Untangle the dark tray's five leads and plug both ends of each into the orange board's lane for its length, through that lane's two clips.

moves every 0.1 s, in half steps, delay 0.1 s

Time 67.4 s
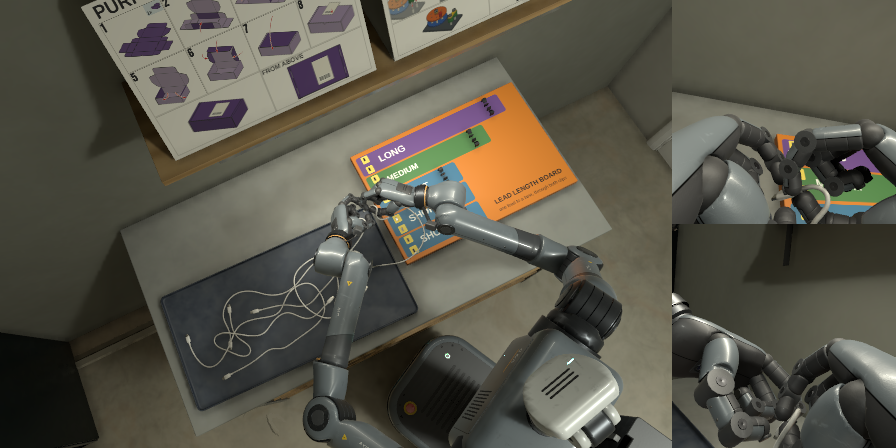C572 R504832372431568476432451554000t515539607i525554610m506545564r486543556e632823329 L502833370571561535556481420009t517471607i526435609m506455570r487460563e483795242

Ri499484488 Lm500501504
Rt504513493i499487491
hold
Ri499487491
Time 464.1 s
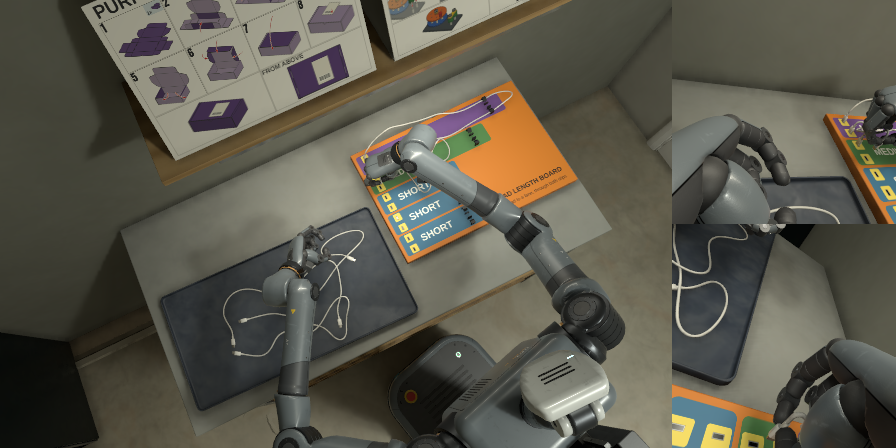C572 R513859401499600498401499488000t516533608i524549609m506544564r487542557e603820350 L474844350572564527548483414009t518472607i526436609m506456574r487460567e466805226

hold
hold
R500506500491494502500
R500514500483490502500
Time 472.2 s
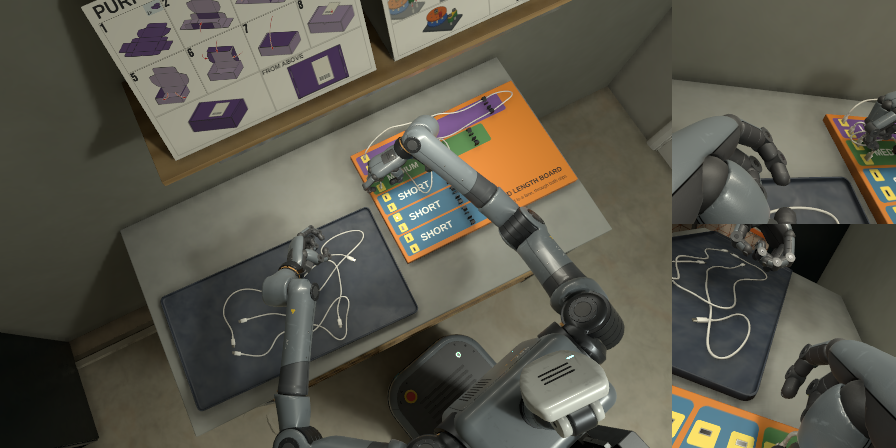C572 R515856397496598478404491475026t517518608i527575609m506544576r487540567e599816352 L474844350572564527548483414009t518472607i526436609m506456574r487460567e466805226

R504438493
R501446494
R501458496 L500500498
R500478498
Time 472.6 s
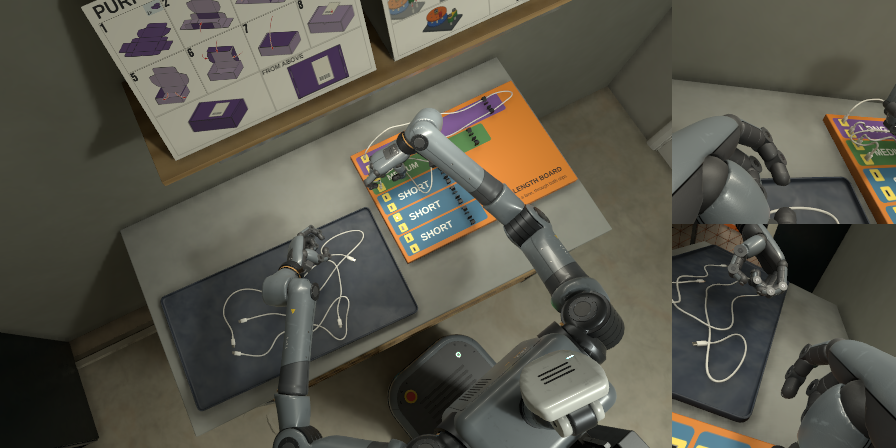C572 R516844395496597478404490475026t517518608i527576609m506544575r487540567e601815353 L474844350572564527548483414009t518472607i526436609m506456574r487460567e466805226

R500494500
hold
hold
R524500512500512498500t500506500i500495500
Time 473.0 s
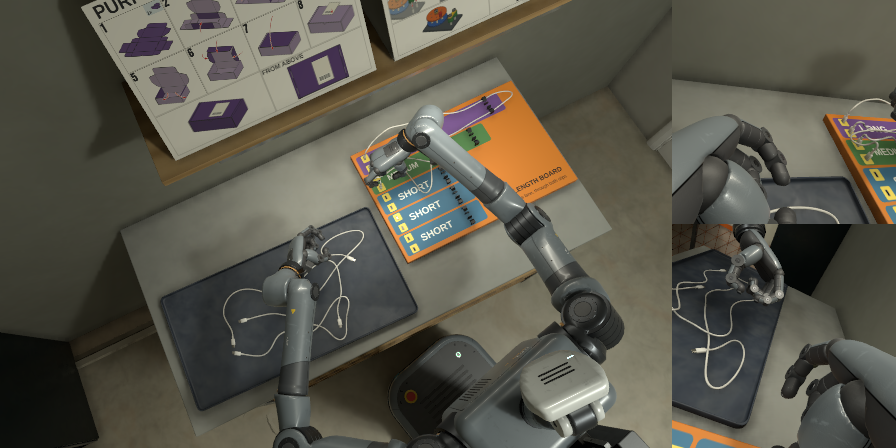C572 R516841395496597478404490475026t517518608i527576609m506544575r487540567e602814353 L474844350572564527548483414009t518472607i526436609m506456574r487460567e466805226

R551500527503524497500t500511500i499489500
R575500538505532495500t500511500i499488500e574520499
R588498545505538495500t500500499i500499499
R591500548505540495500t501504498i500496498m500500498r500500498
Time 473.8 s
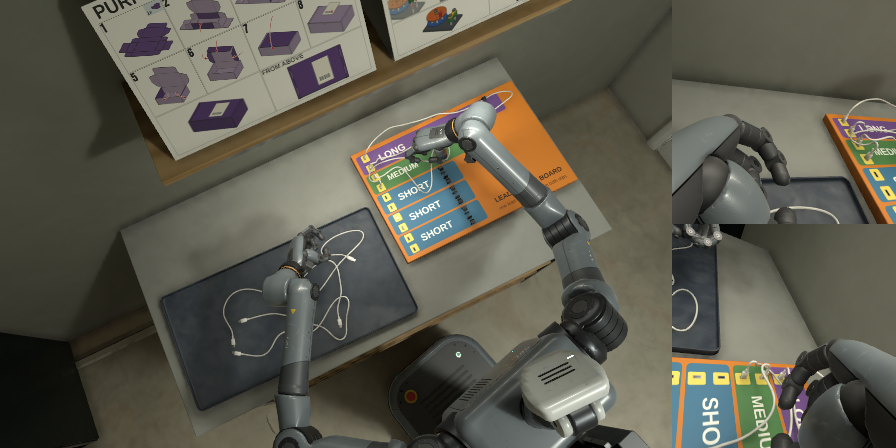C572 R546841411494599486402497521011t518526607i525564608m506543575r487540566e628821351 L474844350572564527548483414009t518472607i526436609m506456574r487460567e466805226

R591500548506542493500t500504498i499495498m500500499r500500499
R589500548506542493500t500501500i500499501m500500501r500500501
R589500548506540493500t500503499i500497499m500500499r500500499
R589498548505540495500t499500501i500502501m500500501r500500501
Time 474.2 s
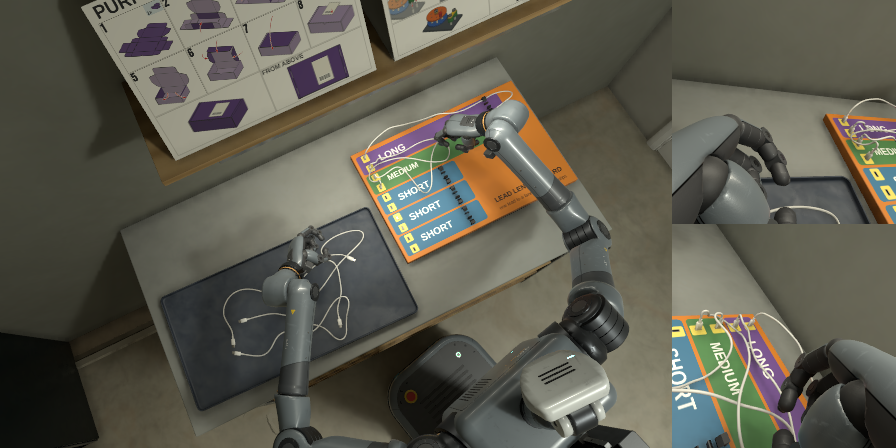C572 R566841421495599491414500551005t518530607i525560608m506544574r487540566e640822347 L474844350572564527548483414009t518472607i526436609m506456574r487460567e466805226

R589498548505542495500
R587500547506540493500
R584500545506538493500t500499500
R567500537505532495500
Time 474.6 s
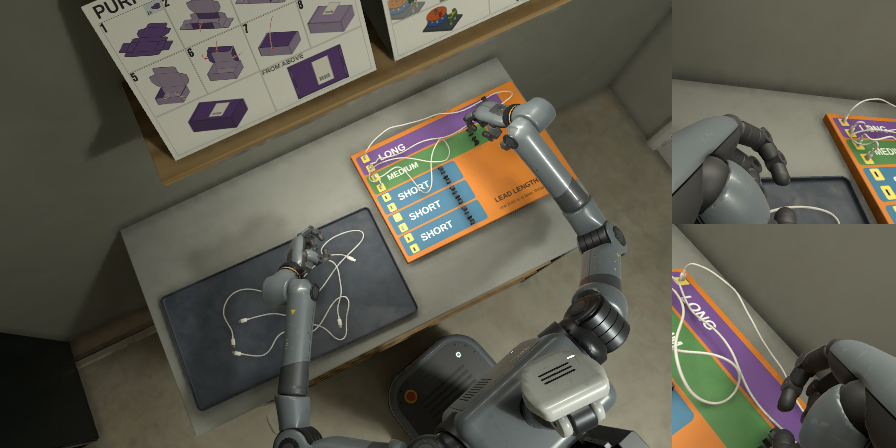C572 R586840432497600496433501575006t517530608i525562609m506544575r487540567e647821344 L474844350572564527548483414009t518472607i526436609m506456574r487460567e466805226

R547500526503522497500
R525500514502512499500
hold
R498500500500500498500
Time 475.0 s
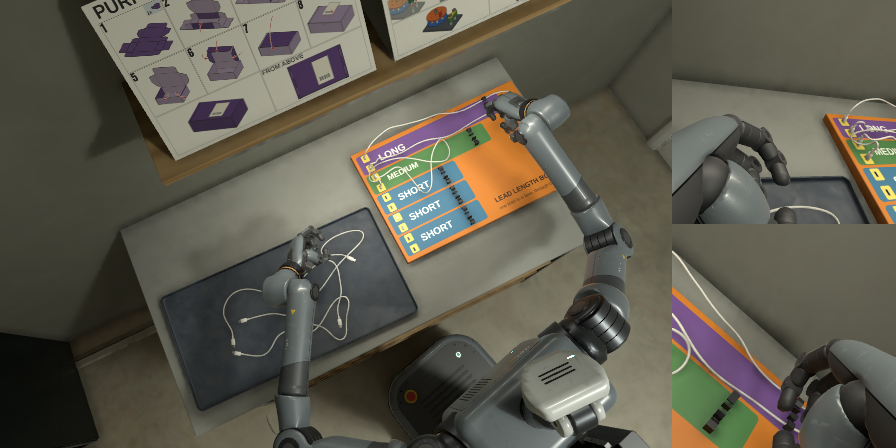C572 R597840438499600499447500585007t517530607i525562609m506544575r487540567e650820343 L474844350572564527548483414009t518472607i526436609m506456574r487460567e466805226

R499500498
R497500497500498500500
R480500491497492503500
R457504484492486508500
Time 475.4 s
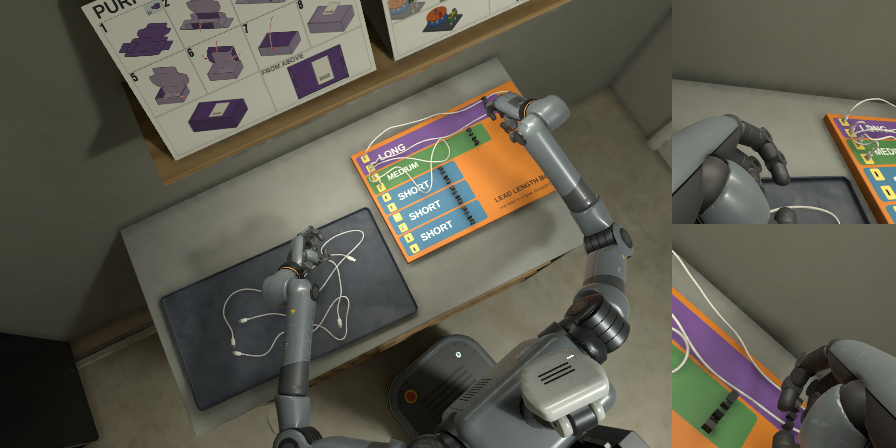C572 R597840438499600499448500585007t517530607i525562609m506544575r487540567e650820343 L474844350572564527548483414009t518472607i526436609m506456574r487460567e466805226

R436516477489480512500
R423528471489476514500
R421538469488474516500
R425546470489474514500t500501500
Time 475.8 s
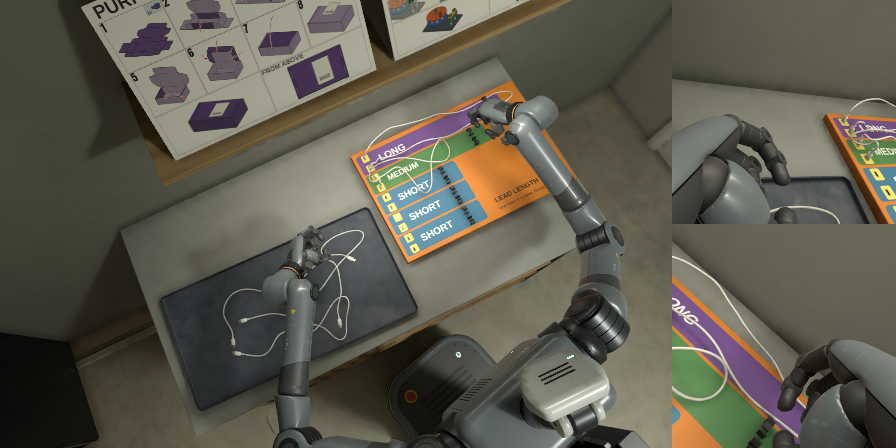C572 R584844433492599492436501577007t517530607i525562609m506544575r487540567e645822344 L474844350572564527548483414009t518472607i526436609m506456574r487460567e466805226

R438550477491482510500
R448552484497490505500
R465546490 L501500502
R479534493500500502500
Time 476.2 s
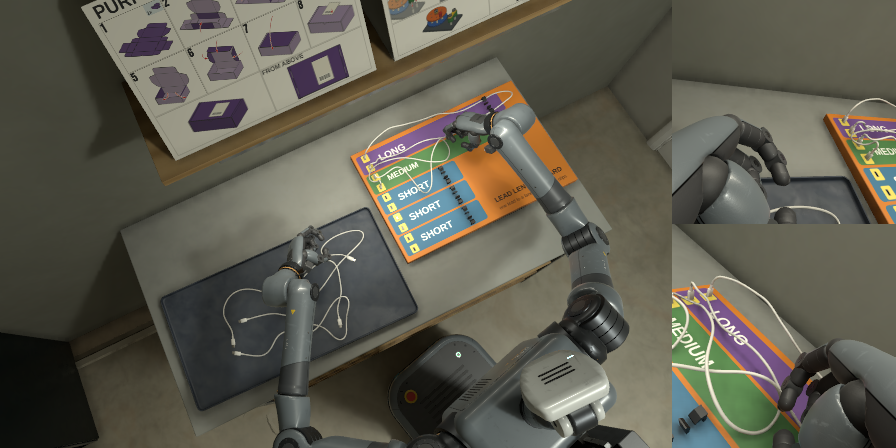C572 R570853428486598484426501568006t517531607i525562609m506544575r487540567e638825344 L474844350572564527548483414009t518472607i526436609m506456574r487460567e466805226

R490520498
hold
hold
hold
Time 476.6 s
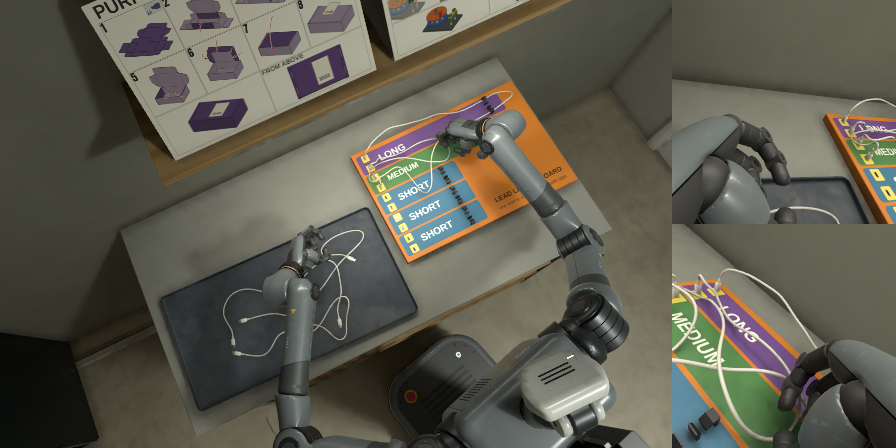C572 R566860427486598484426500567006t517531607i525562609m506544575r487540567e636827344 L474844350572564527548483414009t518472607i526436609m506456574r487460567e466805226

R495520495t500499500 L499500498
R490540491
R491542494
R497532497
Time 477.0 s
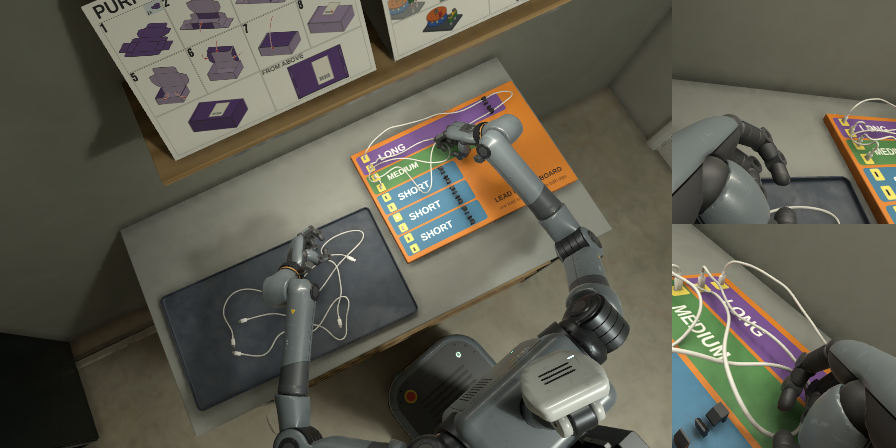C572 R565865426486598484426500567006t517530607i525562609m506544575r487540567e636828343 L474844350572564527548483414009t518472607i526436609m506456574r487460567e466805226

R500518498
hold
R500500500
hold
hold
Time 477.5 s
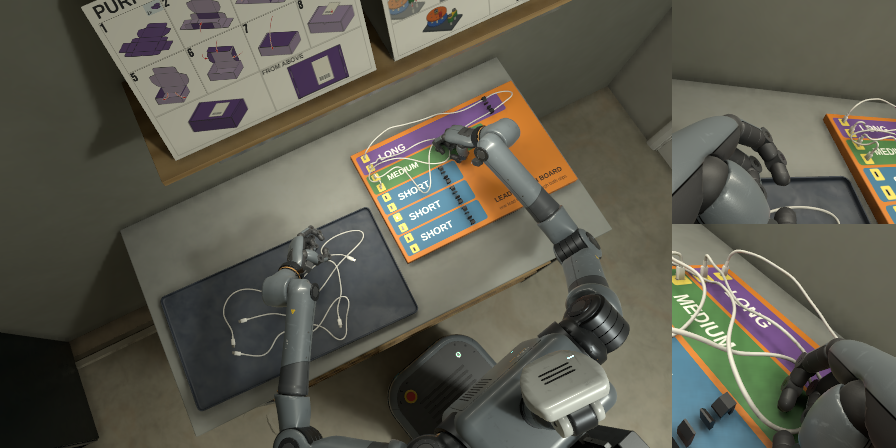C572 R565868425486598484426500567007t517530607i525562609m506544575r487540567e635830342 L474844350572564527548483414009t518472607i526436609m506456574r487460567e466805226

R500500500
R500502500t500503500i500498500
Rt500505500i499495500
R500502498
R500504498i499495500
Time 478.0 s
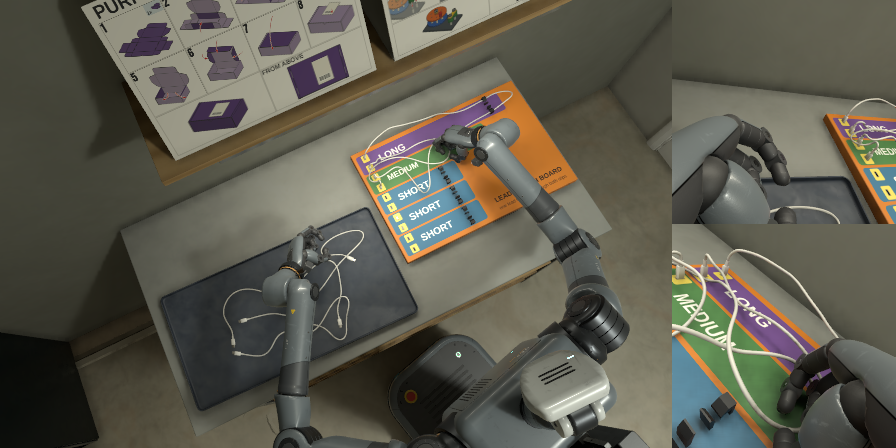C572 R565869425486598484426500567002t517533608i525559609m506544575r487540567e635830342 L474844350572564527548483414009t518472607i526436609m506456574r487460567e466805226

Rt500503500i499495500
R498504500i499495500
Rt500503500i499495500
Rt500504500i499495500
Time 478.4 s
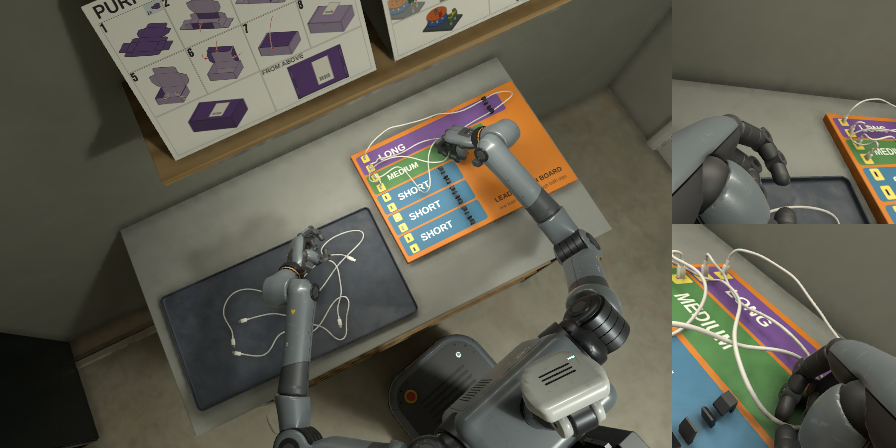C572 R565869425486598484426500567000t517535607i525554609m506544575r487540567e635830341 L474844350572564527548483414009t518472607i526436609m506456574r487460567e466805226

Ri499495499
Rt500504500i499495498
R498504501t500500499i500499499
Rt501503498i500496497m500500499r500500499
Rt501506497i500494496m500500497r500500497
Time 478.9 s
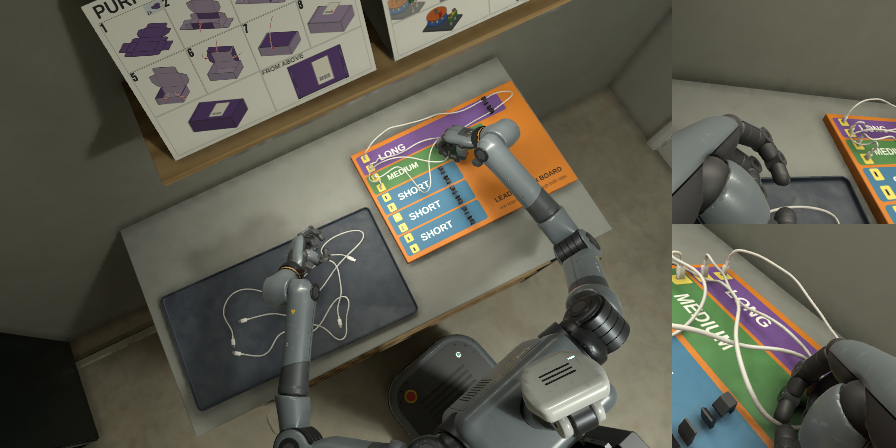C572 R565869425486598484426500567000t517535608i524551609m506544575r487540567e635830342 L474844350572564527548483414009t518472607i526436609m506456574r487460567e466805226

Rt501508497i499493495
Rm500500497r500500497
R500502500m500500497r500500497
Rm500500497r500500497
Rm500500497r500500497
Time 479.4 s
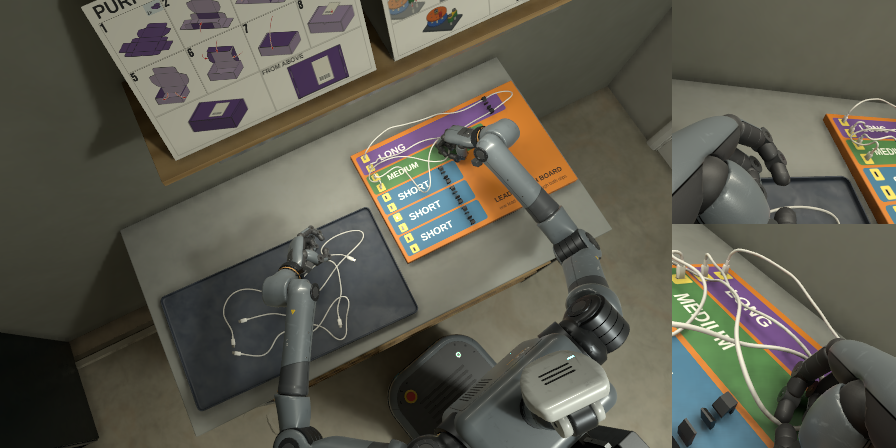C572 R565869425486598484426500567000t517535607i524550609m506544571r487540563e635830342 L474844350572564527548483414009t518472607i526436609m506456574r487460567e466805226

Rm500500497r500500497
R500498500m500500497 L501500502
R500490500m500500497r500501497
R500480500500498500500t501506498i500494497m500500497
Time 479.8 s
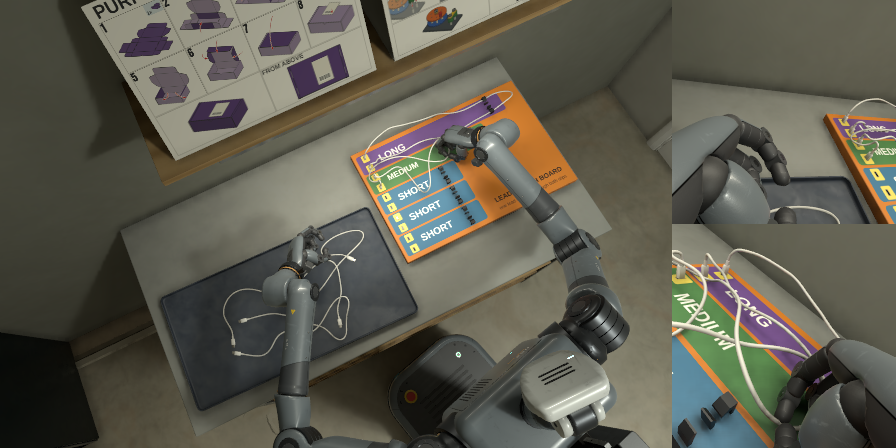C572 R565869425486598484426500567000t517536607i524550609m506544568r487540559e635830342 L474844350572564527548483414009t518472607i526436609m506456574r487460567e466805226

R500476500t501504499i500496498m500500497
R500478500t500503499i500497498m500501499r500501500
R500488500t500504499m500501501r500501501
Rm500500502
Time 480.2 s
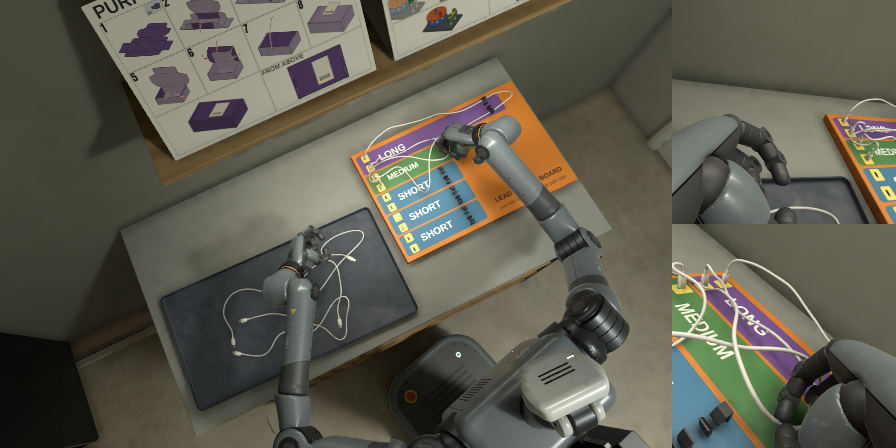C572 R565864425486598484425500566000t517535607i524550609m506544564r487541557e636829342 L474844350572564527548483414009t518472607i526436609m506456574r487460567e466805226

Rr500500501
Rr500500501
R500496498500500498500
R498474491506506493500
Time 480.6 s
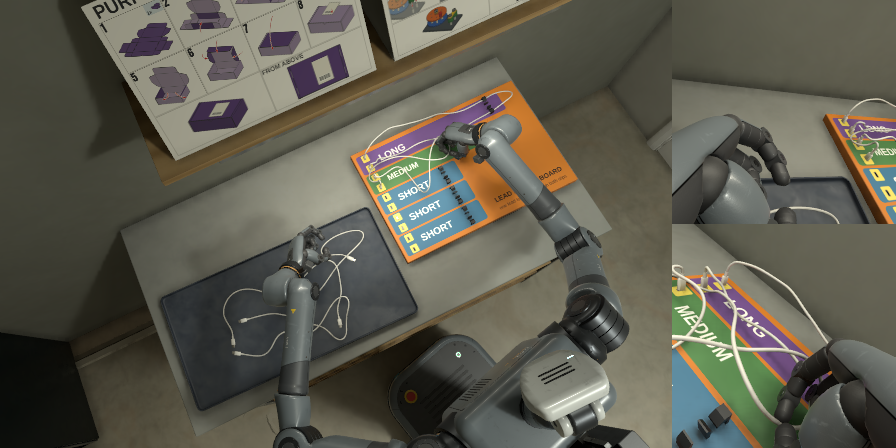C572 R565864425486598484425500566000t517536608i524551609m506544566r487542559e636829343 L474844350572564527548483414009t518472607i526436609m506456574r487460567e466805226

R497448485513510487500
R495430478518514484500i500495497
R491420475519514482500t501505498
R490414475517512481500i500494497m500501499r500500499
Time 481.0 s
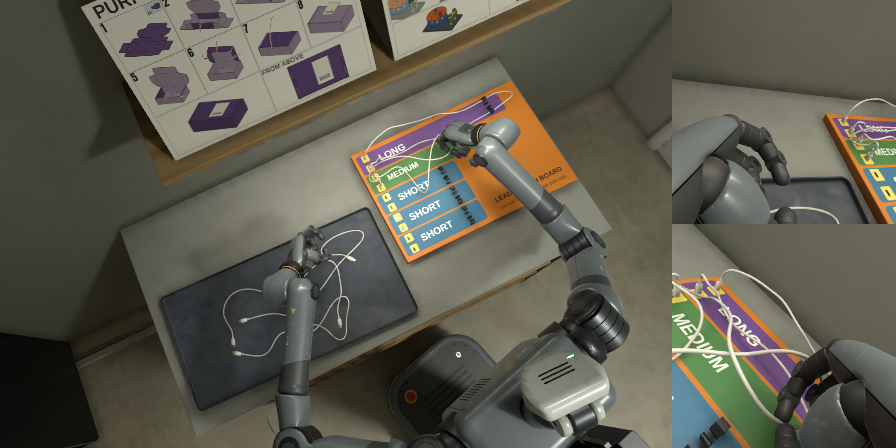C572 R564854423493600493430501571000t517536608i524551609m506544566r487542559e638828342 L474844350572564527548483414009t518472607i526436609m506456574r487460567e466805226

R486408474514510483500t501506497i500494496m500501498r500501498
R482406471512506484500t501507497i500493495
R481406469510506486500
R481404469510506486500m500500499r500500499
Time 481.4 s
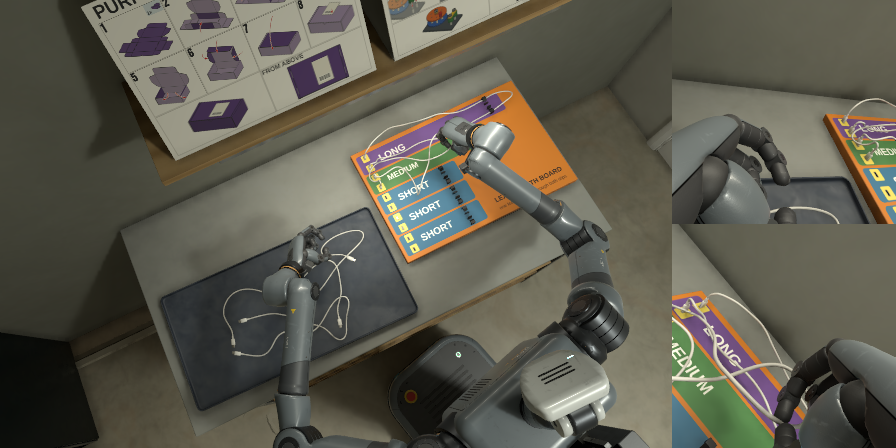C572 R562837418505600503435501576000t517536608i524551609m506545565r486543558e638824346 L474844350572564527548483414009t518472607i526436609m506456574r487460567e466805226

R480404471511506486500
R478410472511504486500
R478414472510504486500
R477424474509504488500
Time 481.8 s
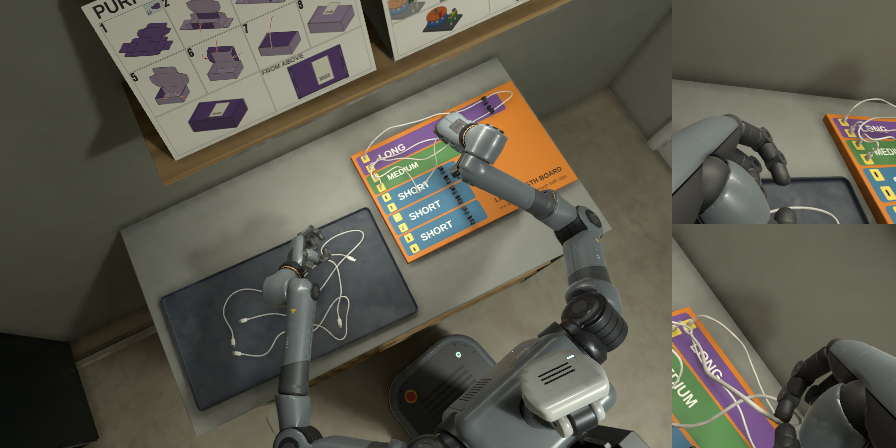C572 R557814411517598513439501579000t518536607i524551609m506545564r486543557e631816353 L474844350572564527548483414009t518472607i526436609m506456574r487460567e466805226

R478434478509502488500
R478440478509500488500t501506497i500493496
R476440480509498488500i500494497
R474440479510498486500t500503499i500496498
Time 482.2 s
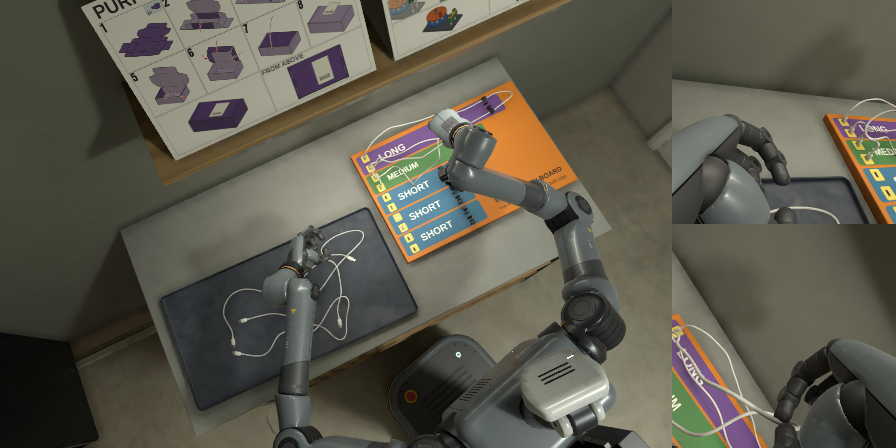C572 R553798407527594519440501580000t518536607i524550609m506545564r486543556e623807359 L474844350572564527548483414009t518472607i526436609m506456574r487460567e466805226

R474442479509500488500m500500501r500500501
R476448480509500490500m500499502r500499502e472452514
R481460485506500491500e490444514
R492478492503500495500t501504498i500496497e502464509
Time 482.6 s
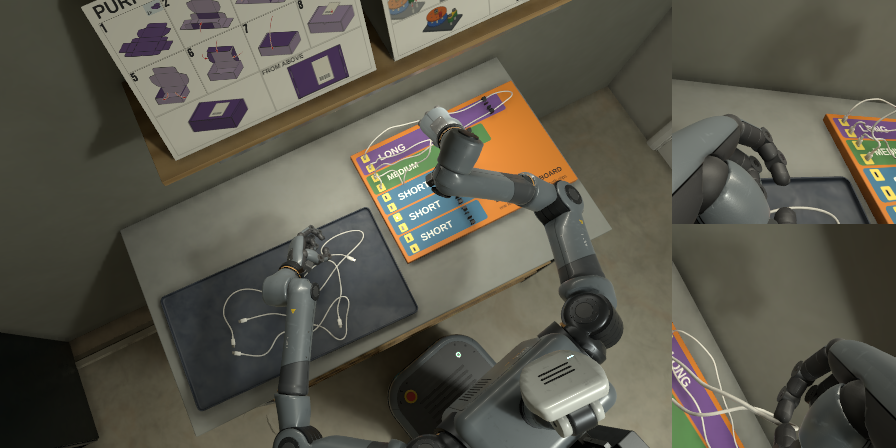C572 R547786402536590526440501580000t517536608i524551610m506545564r486543557e614797362 L474844350572564527548483414009t518472607i526436609m506456574r487460567e466805226

R500492498m500500501r500500501
hold
hold
hold
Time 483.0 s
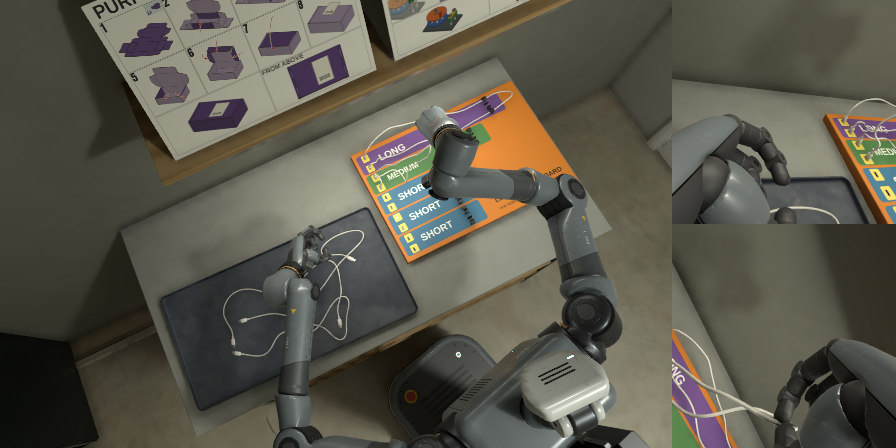C572 R546783401538588527440501580000t517536608i524551609m506544566r487542559e615792364 L474844350572564527548483414009t518472607i526436609m506456574r487460567e466805226

R520516511500498502500t500504499e541496501
R543536525497494503500e584492499
R563552536494490507500e607500490
R575562540494488507500t501505498i500495497e608516478
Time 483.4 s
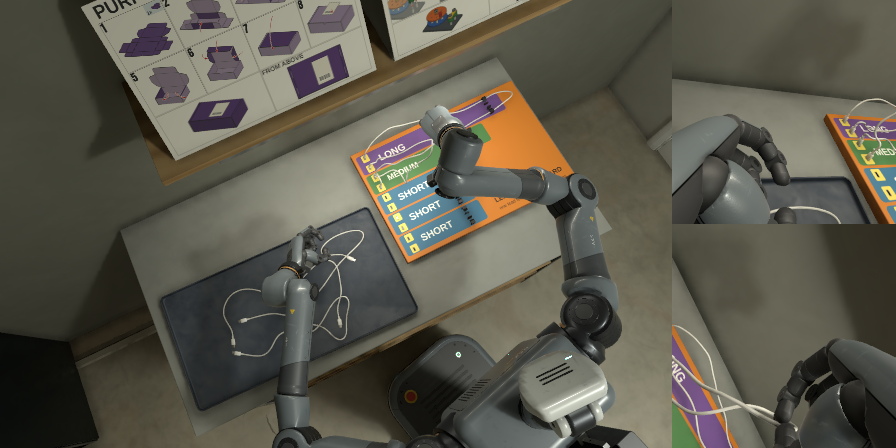C572 R550787404536589527438501579000t517536608i524551609m506544566r487542559e623791364 L474844350572564527548483414009t518472607i526436609m506456574r487460567e466805226

R576568543494488507500t500504498m500500499r500500499e602526469
R570570543494488507500
R563568540492492506500e566536464
R555566538492494508500t501505497i500494496e550542464
